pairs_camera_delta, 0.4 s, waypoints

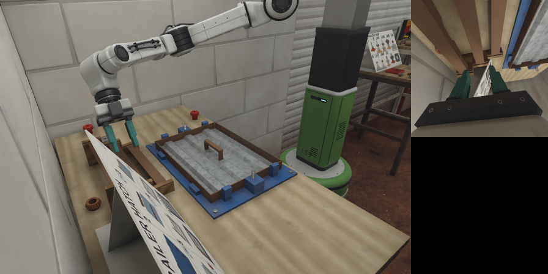R -221 23 712, 34 94 -1, 83 -30 47, 44. Base. Camera 493, -4 -88 -48

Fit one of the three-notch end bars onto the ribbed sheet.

position x=-58 y=+18 z=-8 rotation rx=+2.6 ry=-0.6 rz=+1.8 | base forward=+0 left=+0 turn_left=+0.0
